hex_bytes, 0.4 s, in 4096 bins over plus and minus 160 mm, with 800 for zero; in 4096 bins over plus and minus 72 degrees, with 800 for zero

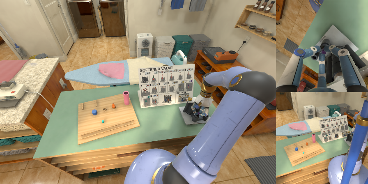R 397 651 436, 6 98 -19, -24 20 95, 14, tips 0 -15 147, 13 7 147, -13 7 147. Base. Camera 750, 0 72 69, 100 0 0

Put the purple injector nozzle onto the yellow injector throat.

80D80E87D7E58297FAFFF800800800800800800800800800800800800
